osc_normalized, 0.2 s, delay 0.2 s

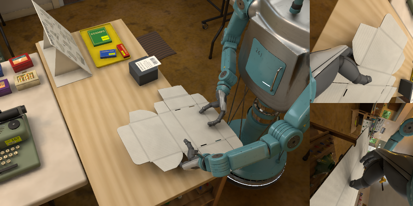R 389 -18 770, 90 -3 -42, 6 100 7, 70, tips 17 4 124, 21 89 125, 4 89 125. L 593 102 817, -15 -97 -21, -52 -10 85, 59, tips 15 -10 124, 21 -84 125, 4 -85 125. Base. Camera 994 656 1899, -29 -58 -76, -89 45 -1

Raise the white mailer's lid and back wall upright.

[0.146, 0.032, 0.044, 0.007, 0.102, -0.005, -0.46, -0.010, 0.005, -0.003, -0.002, 0.004, -0.006, 0.000, 0.000, 0.000, 0.000, 0.000, 0.000, 0.000, 0.000, 0.000, -0.24, 0.000, 0.000, 0.000, 0.000, 0.000, 0.000, 0.000, 0.000, 0.000, 0.000, 0.000, 0.000]
